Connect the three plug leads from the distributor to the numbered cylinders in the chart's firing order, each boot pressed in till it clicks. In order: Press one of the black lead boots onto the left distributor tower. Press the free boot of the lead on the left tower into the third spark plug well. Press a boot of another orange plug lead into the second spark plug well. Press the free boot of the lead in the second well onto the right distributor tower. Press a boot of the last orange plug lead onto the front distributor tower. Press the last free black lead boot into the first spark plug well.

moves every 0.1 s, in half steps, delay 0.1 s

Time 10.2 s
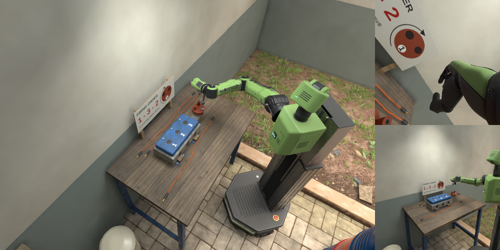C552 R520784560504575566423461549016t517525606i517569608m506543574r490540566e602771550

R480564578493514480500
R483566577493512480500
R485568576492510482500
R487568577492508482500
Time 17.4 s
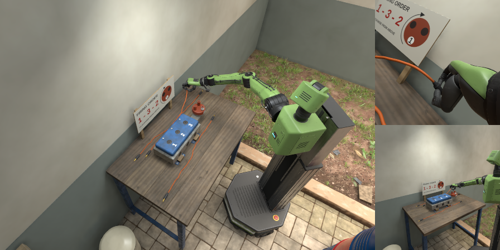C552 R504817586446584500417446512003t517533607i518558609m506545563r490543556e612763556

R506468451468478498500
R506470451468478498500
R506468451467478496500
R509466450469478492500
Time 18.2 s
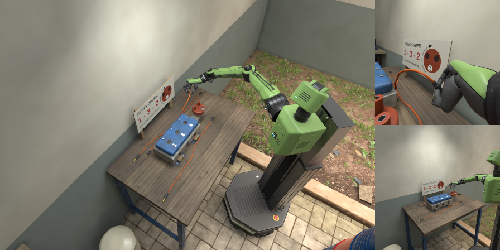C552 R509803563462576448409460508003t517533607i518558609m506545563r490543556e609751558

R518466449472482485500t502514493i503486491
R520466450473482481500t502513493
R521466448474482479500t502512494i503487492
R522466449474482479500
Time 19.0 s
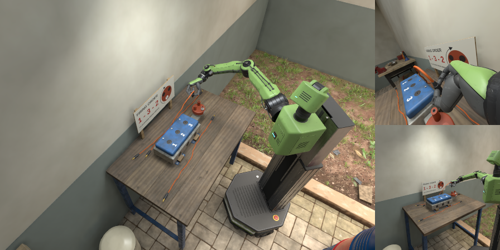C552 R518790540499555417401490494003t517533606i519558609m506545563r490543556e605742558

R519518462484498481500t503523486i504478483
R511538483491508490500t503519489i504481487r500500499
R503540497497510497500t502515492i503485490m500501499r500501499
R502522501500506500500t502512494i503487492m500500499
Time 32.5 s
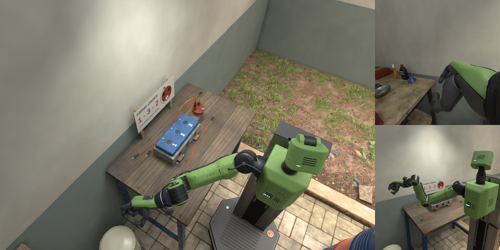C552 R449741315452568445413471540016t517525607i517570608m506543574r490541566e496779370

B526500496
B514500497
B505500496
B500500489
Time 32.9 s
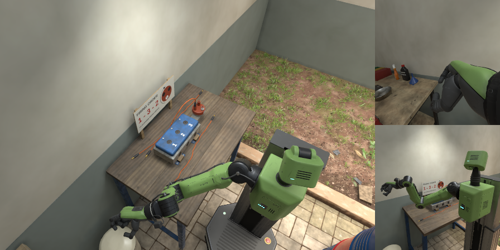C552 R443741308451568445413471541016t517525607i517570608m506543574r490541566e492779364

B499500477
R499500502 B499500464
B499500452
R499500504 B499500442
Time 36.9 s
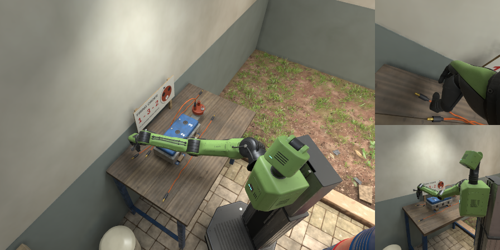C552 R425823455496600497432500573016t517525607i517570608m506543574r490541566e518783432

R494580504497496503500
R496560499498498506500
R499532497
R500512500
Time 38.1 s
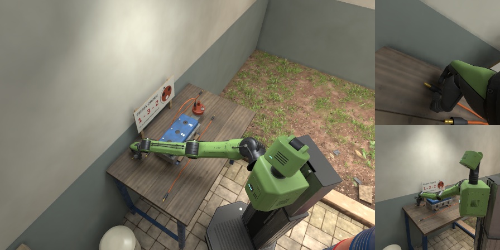C552 R423845455493599493430500571016t517525607i517570608m506543574r490541566e516783428

R500512500499500502500
hold
hold
hold
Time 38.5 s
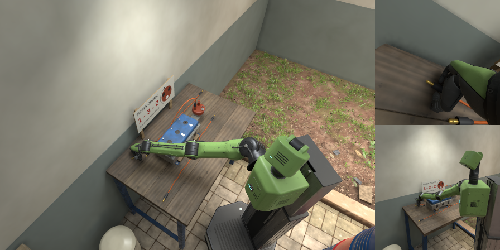C552 R423847455492599492430500571016t517525607i517569608m506543574r490541566e516783428

Rt500504500i500495500
hold
Ri501495500
Rt500502500i501495500
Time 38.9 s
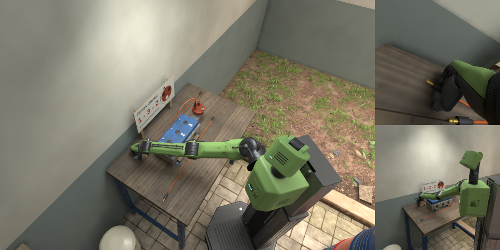C552 R423847455492599492430500571011t517528607i517565608m506543574r490541566e516783428

Rt500502500i501495500
Rt500502500i500495500
Rt500503500i500495500
Rt500503500i500497500
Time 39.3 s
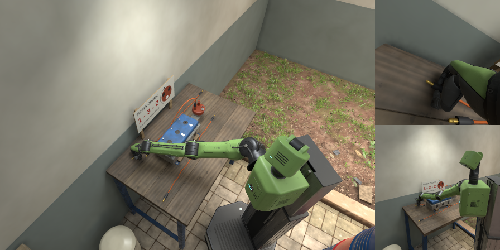C552 R423847455492599492430500571005t517531607i518560608m506543574r490541566e516783428

Rt501503498i501496498
Rt502512493i503487492m500500498r500500498
Rt503521487i505480485m500500497r500500497
Rt502522486i503479484m500500497
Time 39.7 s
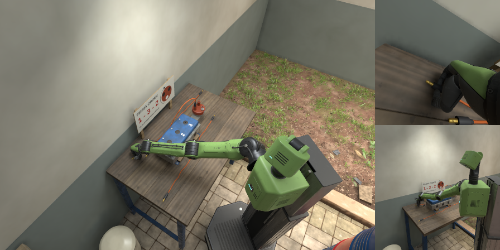C552 R423847455492599492430500571002t518533606i521558607m506543573r490541564e516783428

R497496497497502501500t503523487i503478485m500500497r500500497
R494490493496506505500m500500497r500500497
R489490489493508508500m500500497
R486494486489510511500m500500497r500501497
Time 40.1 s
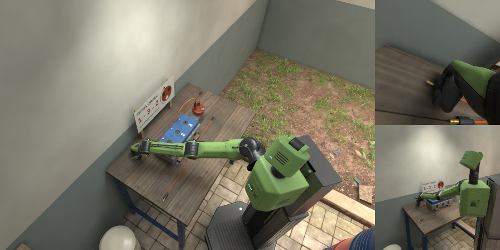C552 R422846455490599490432500573001t517534606i518558607m506543569r490541561e516783428

R482498484489512513500
R485500483488512515500m500500497r500501497
R486502486490510513500
R491506490491508512500
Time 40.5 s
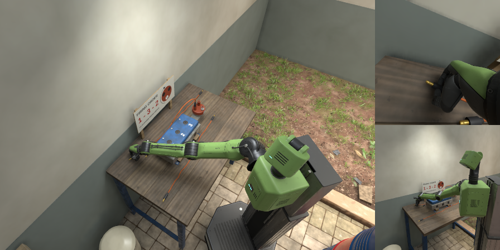C552 R419846451479596484438500579001t517534606i518558607m506543565r490542557e516783426

R493506495t504523485m500501498r500501499
R497504497497502503500
hold
hold
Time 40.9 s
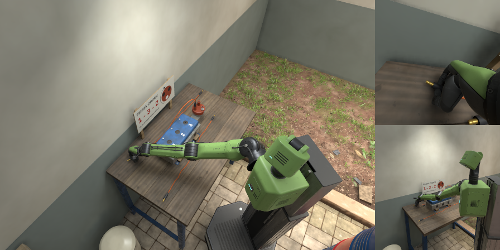C552 R417847450475595481441500580001t517534606i518558607m506544563r490543556e515783426

hold
hold
hold
R501500503
hold
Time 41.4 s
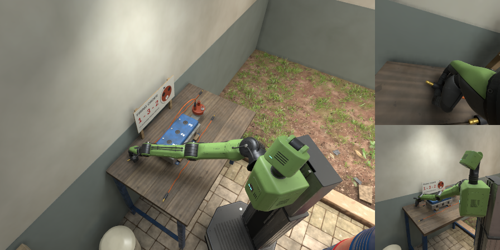C552 R417846450475595481441500580001t518534606i518558608m506544563r490543556e515783426

hold
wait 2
R499502502t503520487i505479485m500501499
Rt502516491i504482489r500501499
Rt502512494i503486492
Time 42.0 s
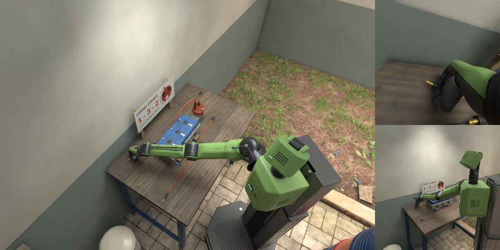C552 R417847450475595481440500580002t518534606i518558608m506545562r490543556e515782426

Rt501507496i502490495
Rt501505497i502492496
Rt500504498i501493497
Rt500503498i500494497
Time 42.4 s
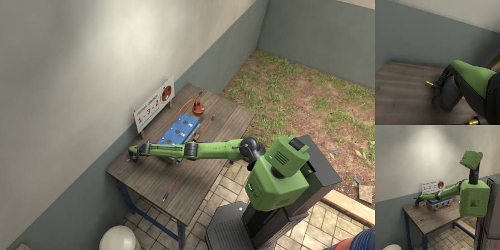C552 R417847451475595481440500580003t518533606i519558608m506545562r490544555e515782426

Rt500502499i500495498m500500501r500499501
hold
Rm500499503r500499502
R500482500503498497500t501509495i502489494m500499503r500499503
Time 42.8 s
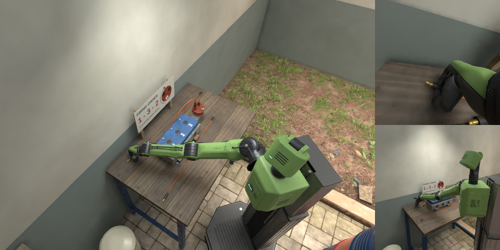C552 R417847450475595481440500580004t518533607i518559608m506545563r490543556e515782426

R500456500507496492500t502518490i504482488
R502430501513490490500t503524485i505477483r499500500
R506420502519482490500m500501499r500501498
R509422504524476492500t503524485m500501498
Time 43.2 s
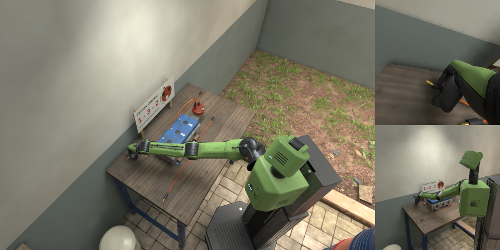C552 R418837451481597487436498577002t518533606i519557607m506544565r490542558e517784428

R509432504526474493500i505478484
R511440504526472493500r500500499
R512444503526472493500
R516446504526474493500
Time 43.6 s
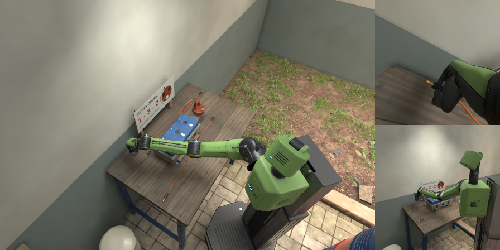C552 R420823453487599503422488562002t517534606i518557607m506545564r490543556e520786432

R517448505526474493500
R519452505528474494500
R523456507528476494500
R525456508529476492500
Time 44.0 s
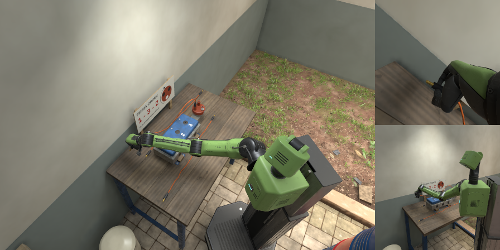C552 R424812454489597521412481543002t517534606i518557607m506545564r490543556e524788437

R528456507530478490500
R531456510530478490500
R532458511530480490500
R536460512530480490500
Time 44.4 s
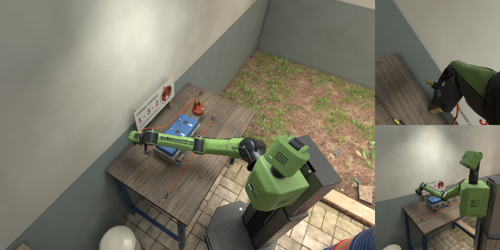C552 R431802457491591540405480523002t517534606i518557607m506545564r490543556e527789441

R538458513532482491500
R543456517532482489500
R548456521533486487500
R554458526533488487500
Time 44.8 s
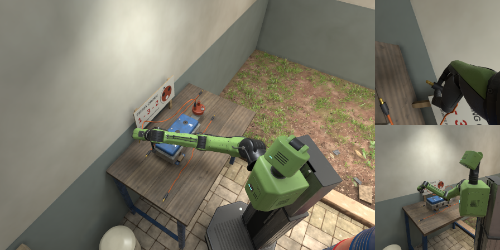C552 R439793461491580559402484506002t517534606i518557607m506545564r490543556e532788448

R560462532534492485500
R567472542533498483500
R571486549530504478500
R573498555528510477500
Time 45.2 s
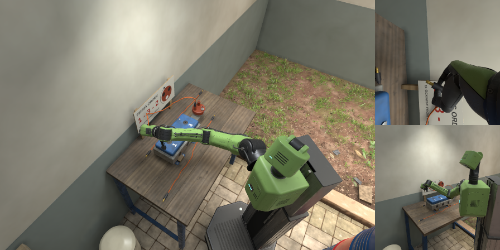C552 R452785468496564576400495499002t517534606i518557607m506545564r490543556e540785459

R575506560527516476500
R577512560524520477500
R577514560522524476500
R577514560521526480500
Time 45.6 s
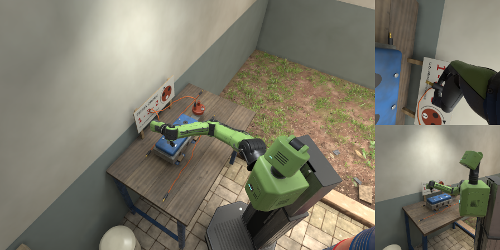C552 R469786481515548586401511511002t517534606i518557607m506545564r490543556e549778469

R576516562522528483500
R575516560521530489500
R574514557519532495500
R569514553520532504500
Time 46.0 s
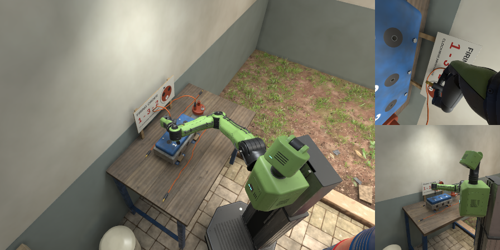C552 R486789494537532587407518533002t517534606i518557607m506545564r490543556e556769477

R566516550522530511500
R562524544522524515500
R559532536522516515500
R546538525515502510500
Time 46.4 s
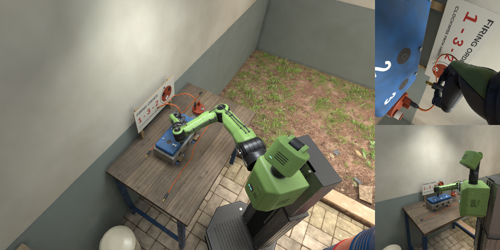C552 R501793503551522583415504552002t517534606i518557607m506545564r490543556e561760481

R531540510509490504500
R515530500503488499500
hold
hold
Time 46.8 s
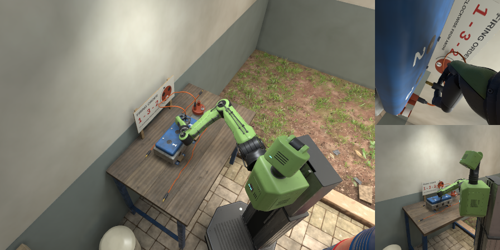C552 R506800506547518587412499548002t517534606i518557607m506545564r490543556e562756483

hold
hold
hold
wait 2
R500502500503494503500
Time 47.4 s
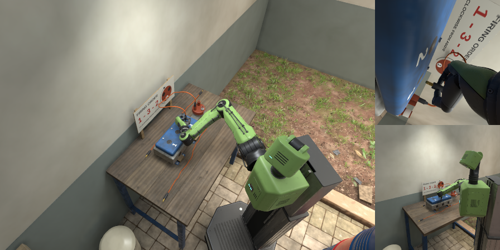C552 R506800505547518586412499548002t517534606i518557607m506545564r490543556e562756483

R500504500507486503500
R500502500509484504500
R500502500507486503500
R498508499503488503500
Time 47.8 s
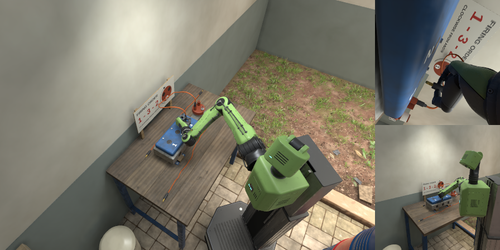C552 R506801506539515591408495540002t517534606i518557607m506545564r490543556e559749483

R499514497501490503500
R501514498500490500500
R500514500500490500500t505524484m500500499
R500516500500490500500
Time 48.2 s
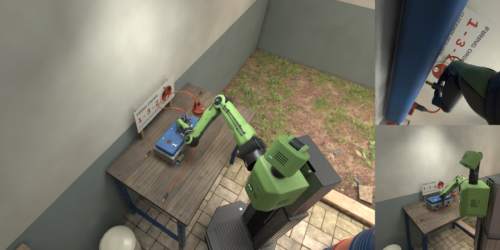C552 R505803506531514594405494532002t517534606i518557607m506545564r490543556e556745483

R500516500498492499500
R500518500493496502500
R499518502490502505500
R503520503492500503500
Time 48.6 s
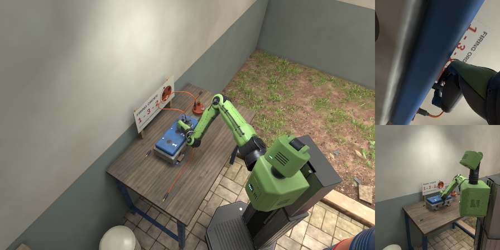C552 R505807506527516595404494528002t517534606i518557607m506545563r490543556e556745483

R503520503497494501500
R505520504
R504520506499496497500
R505516504499496497500
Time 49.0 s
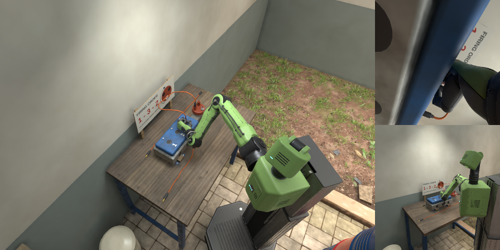C552 R506809506524519595404493526002t516535606i518558607m506545563r490543556e554743482

R504514501498494499500t504523485
R504514500
R504514500
R504512500
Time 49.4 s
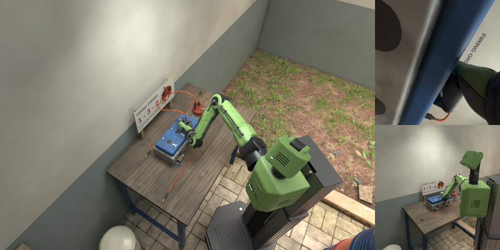C552 R505810506521519596403492523001t514535605i518558608m506545563r490543556e553742482

hold
hold
R502508501501498498500
R500504500500498500500
R500500500500502500500
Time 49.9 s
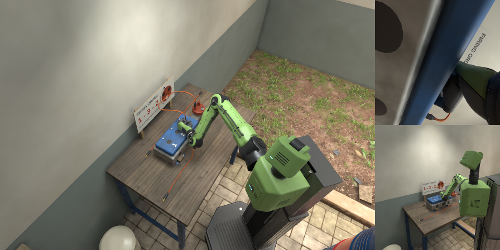C552 R505810506521519596403492523001t513535605i518558608m506545563r490543556e552742481

R500498500499504497500
R502498501
hold
R500498500500500500500
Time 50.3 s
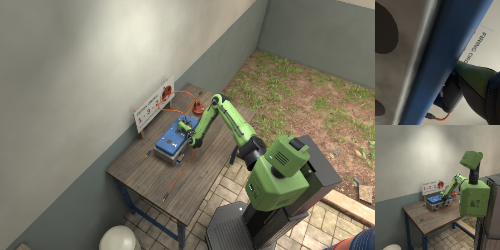C552 R505810506523519595403492525001t514535606i518558608m506545563r490543556e554743482

hold
hold
R500498500501502498500
R500496500
R500496500500502500500
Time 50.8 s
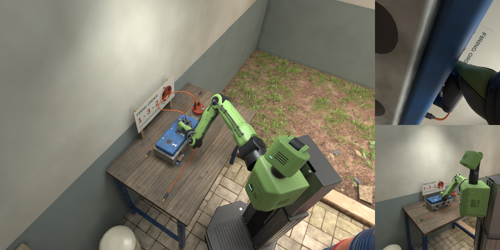C552 R505810506523519595404492525001t515535606i518558608m506545563r490543556e554743482

hold
hold
R500500500t503512494i503487493
R500502500500498500500t499500500i500499500
Rt500498500i500501500
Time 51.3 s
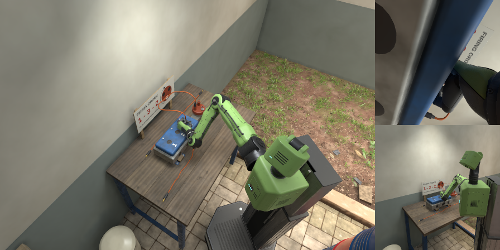C552 R505810506523519595404492525002t515534606i518558608m506545563r490543556e554743482

Rt500497499i500502499
Rt501496500i500502499
Rt501493500i499508499m500499503r500499502
Rt501491500i499509499m500499506r500498506
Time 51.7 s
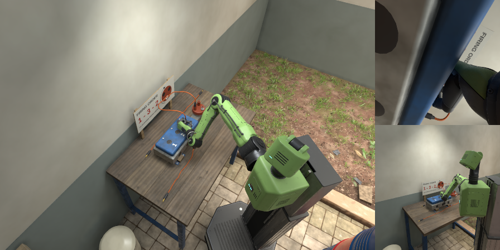C552 R505810506523519595403492525008t515530606i518562608m506545563r490543556e554743482

Rt501496500i499506500r500497507
R500498496m500500506r500498506
R494492472500494500500t501501500m500500505r500500504
R486480447500486500500m500500505
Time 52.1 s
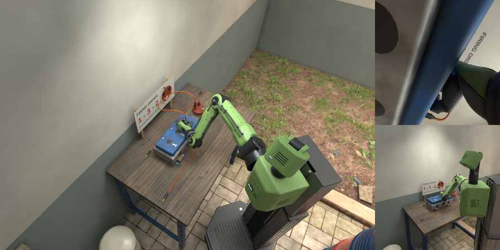C552 R505810505523519596403492524017t516525606i517569608m506544570r490540564e553742482

R469468432493486506500r500500502
R455462433485488511500
R446464451476494516500
R442472468470498521500
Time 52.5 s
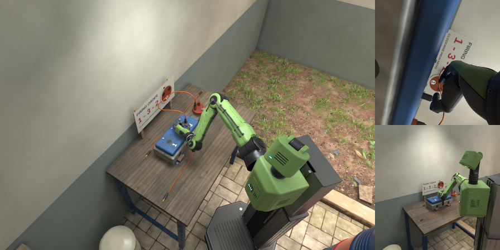C552 R497803492512527595402488516017t517525606i517569608m506544574r490540566e553741481

R441480481468500522500
R442484484470500522500
R439488485470502522500
R439490487468502522500
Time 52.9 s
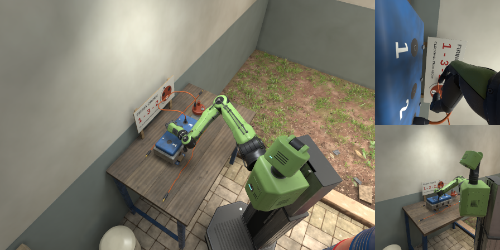C552 R485800487507549587405477520017t517525606i517569608m506544574r490540566e559754483

R437494486468502522500
R433494484468502522500
R429498483469504520500
R424502481467504517500
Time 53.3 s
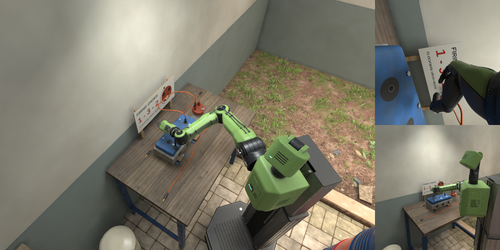C552 R471799483500569572410469530017t517525606i517569608m506544574r490540566e557772476

R419508477464506514500
R417516471464506509500
R415528464463506501500
R419540460465504491500
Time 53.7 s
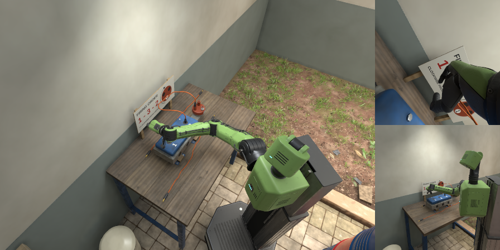C552 R453802477497585552414471542017t517525606i517569608m506544574r490540566e543786460

R432552454468502483500
R448564452472502478500
R470578452476500473500
R486588454480496469500
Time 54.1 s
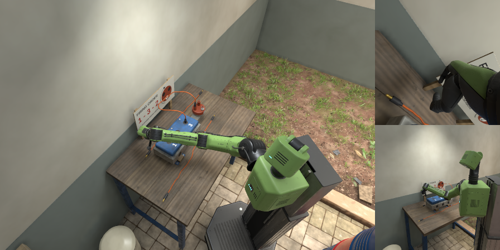C552 R440814467510594531413493549017t517525606i517569608m506544574r490540566e527788442

R501594464486496471500
R510592476490496477500
R513580490
R511560500
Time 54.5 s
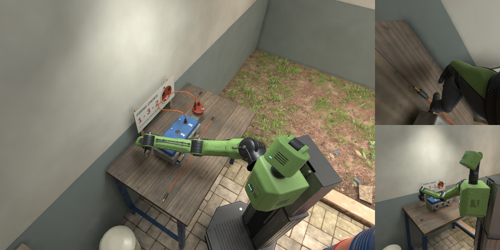C552 R442833460528593522412515546017t517525606i517569608m506544574r490540566e524789435

R507534505500500500500
R502512501
hold
hold
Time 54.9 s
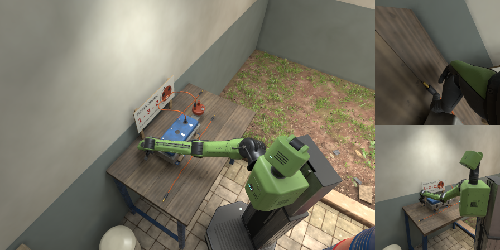C552 R443839461528593522412515546017t517525606i517569608m506544574r490540566e524790434

R502516501
R505532504
R506534502499502502500
R504526501
